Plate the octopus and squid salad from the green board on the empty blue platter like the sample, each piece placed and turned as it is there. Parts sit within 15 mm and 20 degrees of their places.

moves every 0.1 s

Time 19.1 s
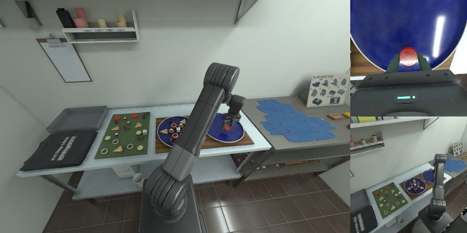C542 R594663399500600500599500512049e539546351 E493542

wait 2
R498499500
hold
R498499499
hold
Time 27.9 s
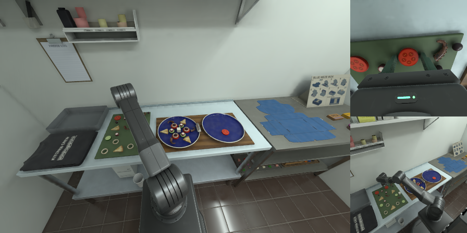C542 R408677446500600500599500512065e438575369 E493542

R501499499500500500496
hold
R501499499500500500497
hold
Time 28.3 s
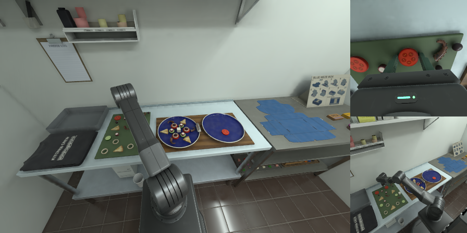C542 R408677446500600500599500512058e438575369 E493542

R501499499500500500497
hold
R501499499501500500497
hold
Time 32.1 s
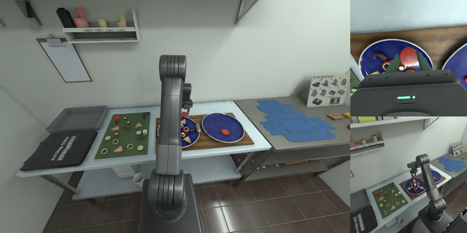C542 R520659431499600500599501512049e496542363 E493542

R559499492
R559500492
R559500491
R559499491
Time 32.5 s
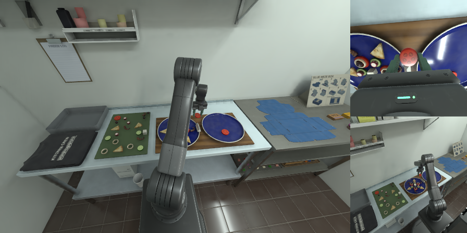C542 R547660428499600500599501512049e511544363 E493542

R559499491
R559500491
R559501491
R559501491
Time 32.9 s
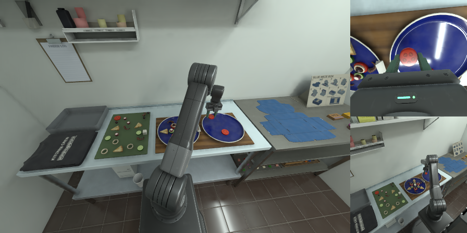C542 R573660425499600500599501512049e525550363 E493542

R559503491
R557505491
R551506492
R543505494
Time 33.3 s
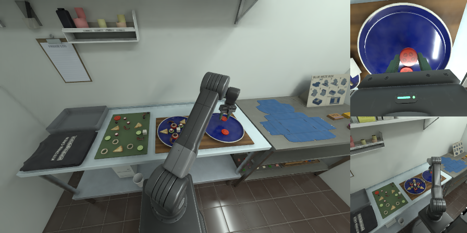C542 R598663422499600500599501512049e539559363 E493542

R531503495
R520501496
R510500498
hold
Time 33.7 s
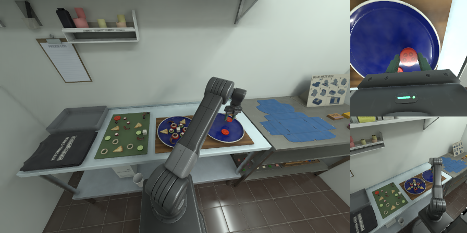C542 R606664421500600500599500512049e545565363 E493542

R499499499
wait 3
R498499499
R497499499
hold
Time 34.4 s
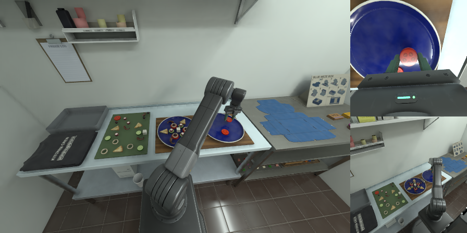C542 R605664421500600500599500512049e545564363 E493542

hold
hold
R499509497
R498519497
R499521498
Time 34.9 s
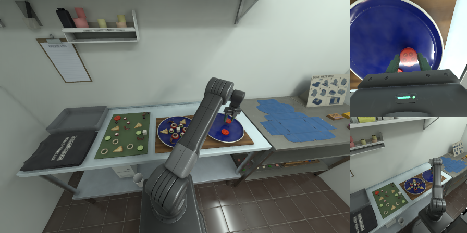C542 R605668420500600500599500512049e546566364 E493542

R499517498
R499512498
R499507499500500500513
hold
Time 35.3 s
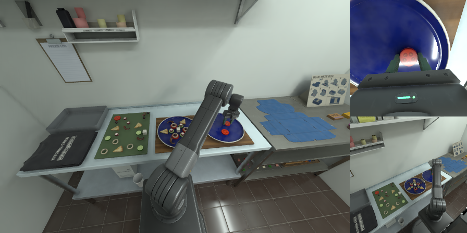C542 R605674420500600500599500512049e546569365 E493542

hold
R499499499
hold
hold
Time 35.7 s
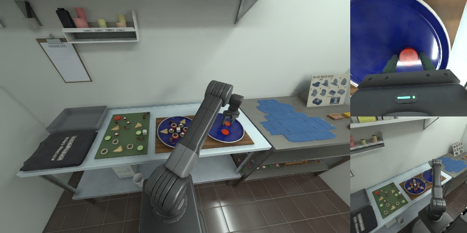C542 R605675420500600500599500512062e546569365 E493542

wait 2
R499492499
R498484499
R495474499
R488468499500500500503
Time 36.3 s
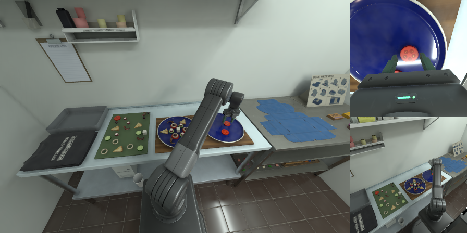C542 R604669420500600500599500512062e545566363 E493542

R470470501
R452479503
R441488504
R437495504
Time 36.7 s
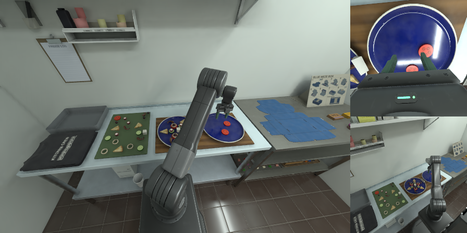C542 R586659422500600500599500512065e533553361 E493542

R436498504
R436499504
R436499504
R436499504
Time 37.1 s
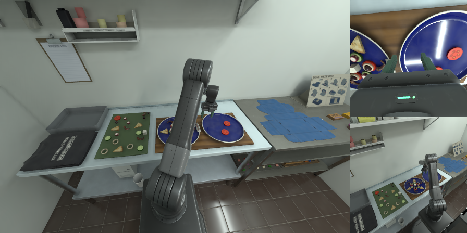C542 R557659424500600500599500512065e518544361 E493542

R436499504
R436499504
R436499504
R436499504
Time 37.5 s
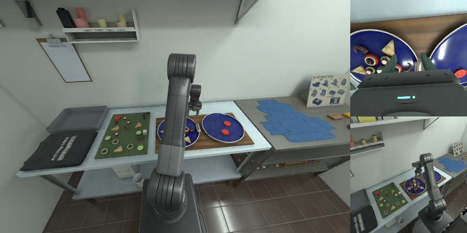C542 R529659426500600500599500512065e503540360 E493542

R437499504
R437499504
R436499504
R436499504
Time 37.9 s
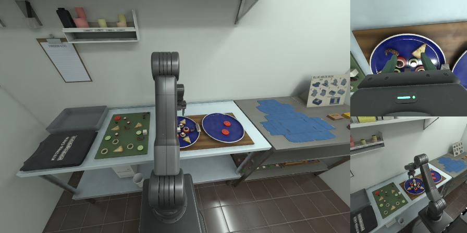C542 R501659428500600500599500512065e488539360 E493542

R437499504
R437500504
R437500505
R437499505
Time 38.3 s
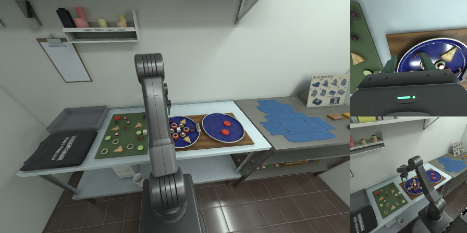C542 R473659430500600500599500512065e473540359 E493542

R437499504
R437499504
R437499504
R437500504
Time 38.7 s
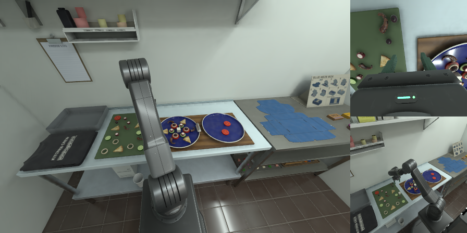C542 R444659432500600500599500512065e459545359 E493542

R437499504
R438499504
R438499504
R438500505
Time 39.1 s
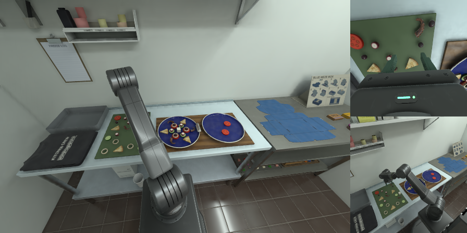C542 R416659434500600500599500512065e445554359 E493542

R437500505
R438500504
R439504504
R441510504
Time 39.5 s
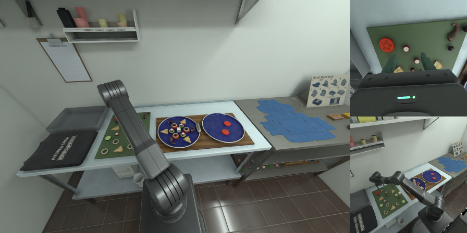C542 R388660437500600500599500512065e430570360 E493542

R451519503
R464526502
R481525502
R494520500
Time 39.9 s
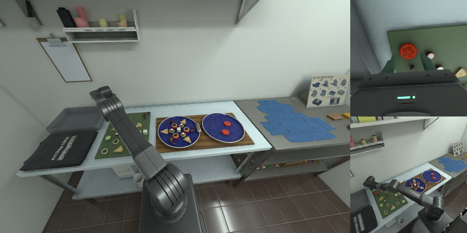C542 R371670438500600499599500512065e421591362 E493542

R500510500
R501502499
hold
hold
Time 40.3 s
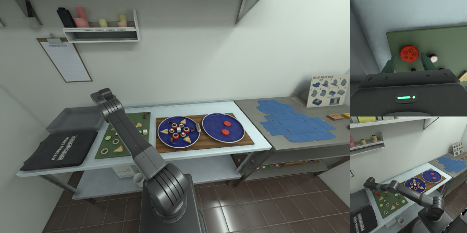C542 R371673438500600500599500512065e420592362 E493542

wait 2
R502499499
R503499499
R503498499
hold
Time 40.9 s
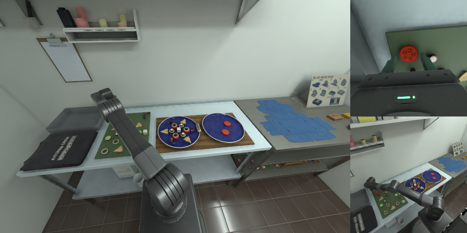C542 R371673438500600500599500512065e420591362 E493542

hold
hold
R501504500
R501508500
R501508500
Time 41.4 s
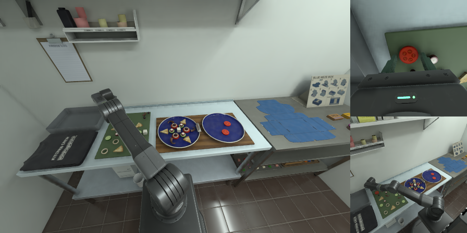C542 R371675438500600500599500512065e420593362 E493542

R501506499
hold
hold
R501499499500500500497
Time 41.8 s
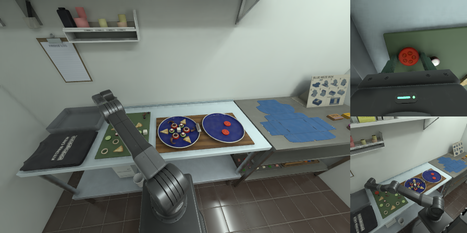C542 R371677438500600500599500512065e420594363 E493542

R501499499500500500496
hold
hold
R501498499500500500497
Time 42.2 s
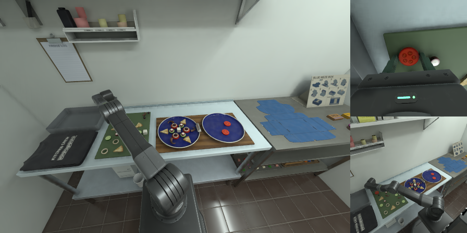C542 R371677438500600500599500512061e420594363 E493542

hold
R501499499500500500497
hold
R501499499501500500497
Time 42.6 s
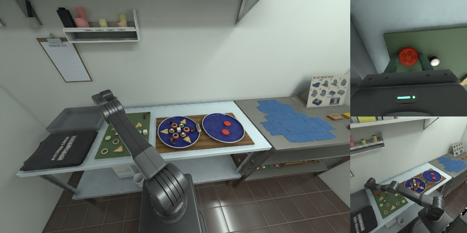C542 R371677438500600500599500512055e420595363 E493542

hold
hold
hold
R502499499500500500497
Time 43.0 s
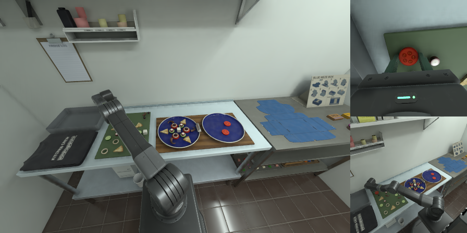C542 R371677438500600500599500512053e420594362 E493542

R502499499500500500496
R501499499500500500508
R501499499
R501499499500500500508
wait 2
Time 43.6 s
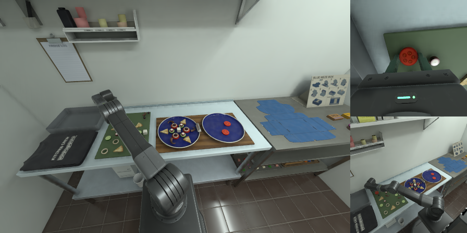C542 R371677438500600500599500512050e420594362 E493542

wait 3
R501492498
R501484498
R503473498500500500508
R509466498
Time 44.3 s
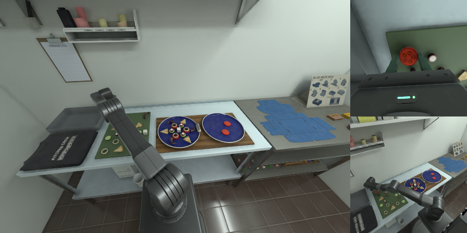C542 R372671438500600500599500512050e421590362 E493542

R525465497
R543472495
R556483494
R562493493
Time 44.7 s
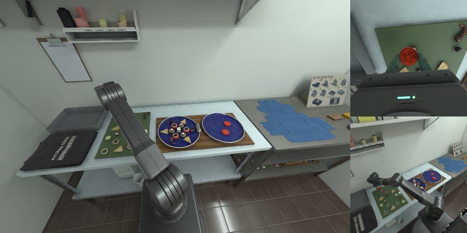C542 R388659436500600500599500512049e431568360 E493542

R563498493
R563499493
R564499493
R564498493
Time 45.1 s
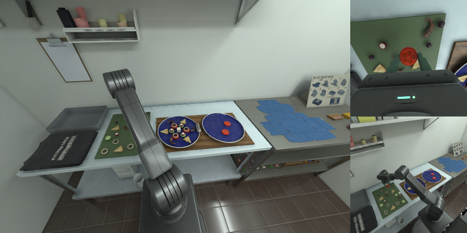C542 R416659434500600500599500512049e445553359 E493542

R564498493
R563499493
R563499493
R563499493
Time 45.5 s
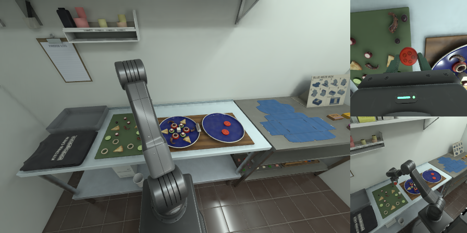C542 R444659431500600500599500512049e459544358 E493542

R564499493
R564499493
R563499493
R563499493
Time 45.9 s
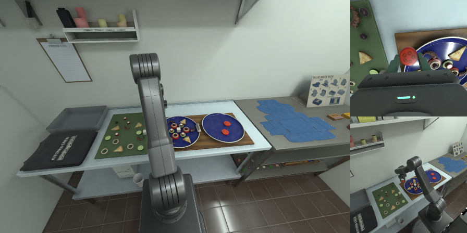C542 R472659428500600500599500512049e473539358 E493542

R563499494
R563499493
R563500493
R562500493
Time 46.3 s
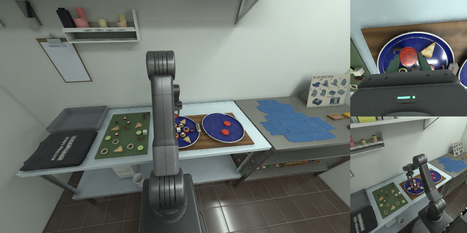C542 R500659426500600500599500512049e488538358 E493542

R562499493
R563499493
R563499493
R562499493
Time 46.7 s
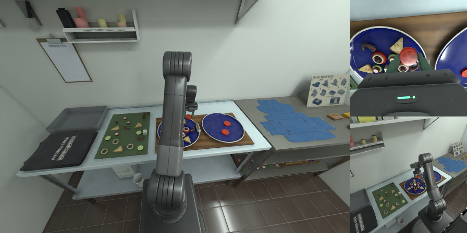C542 R528659423500600500599500512049e502538359 E493542

R562500493
R562502493
R562503493
R560505493
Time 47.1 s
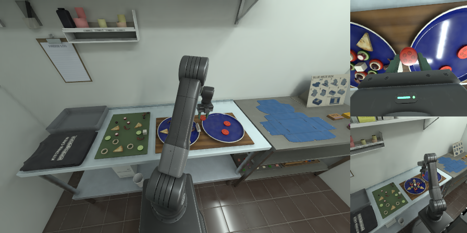C542 R556660420500600500599500512049e517543359 E493542

R554505494
R546505494
R534504495
R523502497
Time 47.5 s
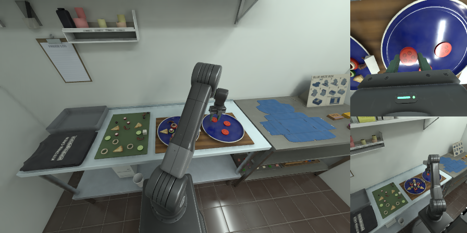C542 R577663418500600500599500512049e529549360 E493542

R511500498
hold
hold
hold
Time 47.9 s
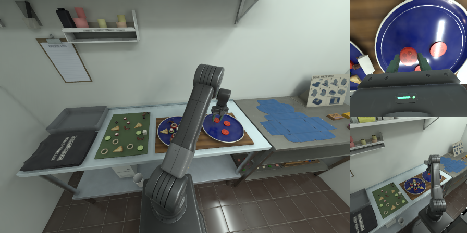C542 R580663418500600500599500512049e531550360 E493542

hold
R498499499
R497499499
hold
hold
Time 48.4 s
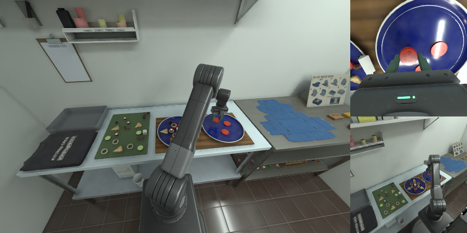C542 R579663418500600500599500512049e530550360 E493542

hold
R499511499
R499522499
R499524499
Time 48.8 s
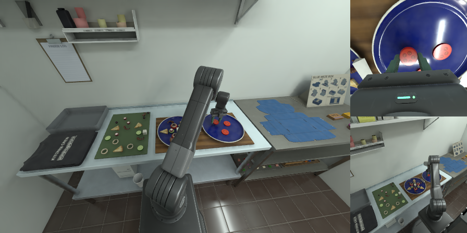C542 R579669418500600500599500512049e531553362 E493542

R499517499
R499512499
R499507499500500500513
hold
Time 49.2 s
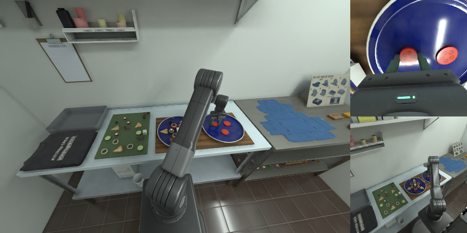C542 R579675418500600500599500512049e532556364 E493542

hold
hold
hold
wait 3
R499493499
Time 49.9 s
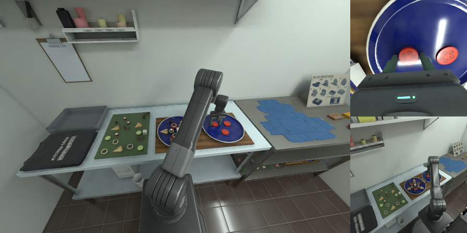C542 R579674418500600500599500512062e533556364 E493542

R499486499
R497477499
R492470497500500500491
R476471490
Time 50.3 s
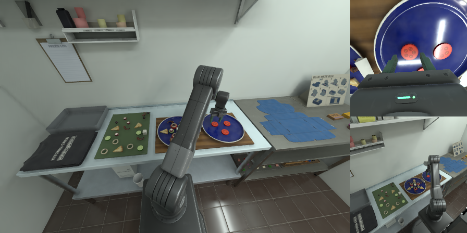C542 R578665418500600500599500512062e530551361 E493542

R461477484500501500500
R451486480500503500500
R446494478500504501500
R444498477500505501500
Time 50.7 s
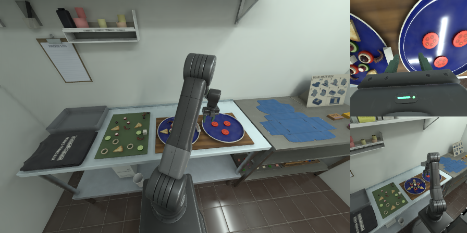C542 R558659410500600500600500508053e518538354 E493542

R443499477500505500500
R443499477500505500500
R444499477500505500500
R445499477500504501500
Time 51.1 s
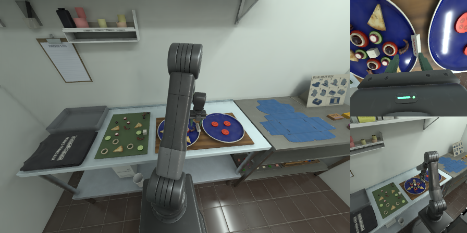C542 R533659400501600500600499500053e505529347 E493542

R444499477500504501500
R444499477500505500500
R444499477500505500500
R444499477500505501500
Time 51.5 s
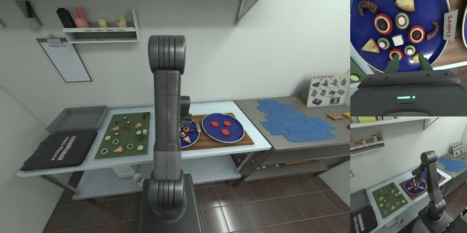C542 R508659390501600500600499493053e492524340 E493542

R444499477500505501500
R444499478500504501500
R444499478499504501500
R445499477499505501500
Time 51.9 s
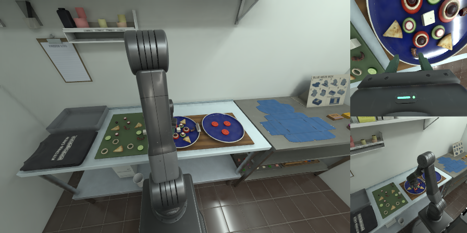C542 R484659380500600500599500486053e479521332 E493542

R445500477500505501500
R444500478500504501500
R444501478500504501500
R445506478
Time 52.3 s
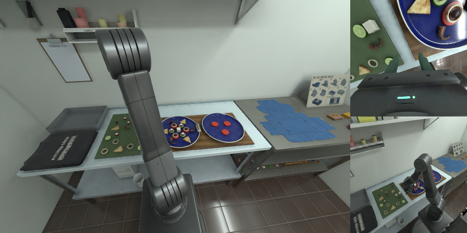C542 R459659370500600500598500479053e468520325 E493542

R448512480500501500500
R457520484
R469526489
R484525495
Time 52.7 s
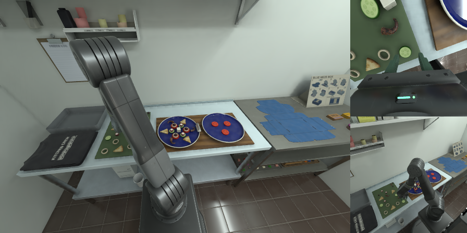C542 R441667362501600500598499478053e453525326 E493542

R495519498
R500510499
R501503500500500501500
hold
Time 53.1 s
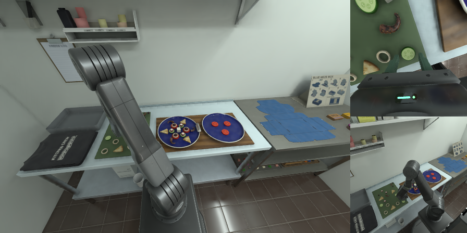C542 R439673362500600500598500478053e449528329 E493542

hold
hold
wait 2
R502500500
hold
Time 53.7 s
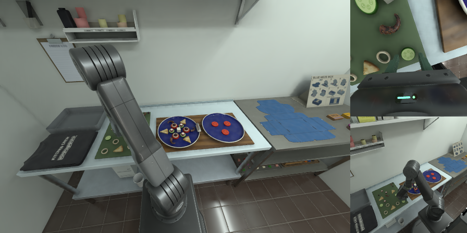C542 R439673362500600500598500478053e449528329 E493542

hold
R501499499
hold
R501502499
R500507500
R500509500
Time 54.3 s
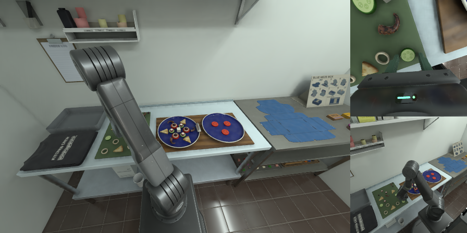C542 R439675362500600500598500478053e448529330 E493542

R500507500
R501504499
R501502499
hold
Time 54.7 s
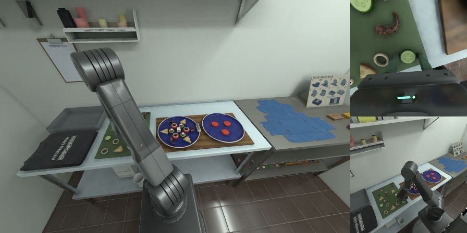C542 R439677362500600500598500478053e446531332 E493542

hold
R501499500500500500497
R501499500500500500496
hold
R501499499500500500497
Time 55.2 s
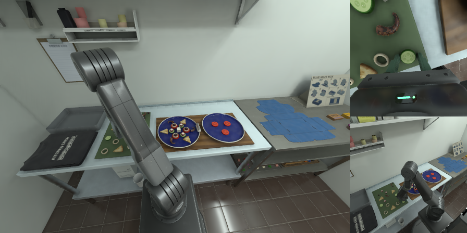C542 R439677362500600500598500478046e446531332 E493542

hold
R501500499500500500497
hold
R501499499500500500497
hold
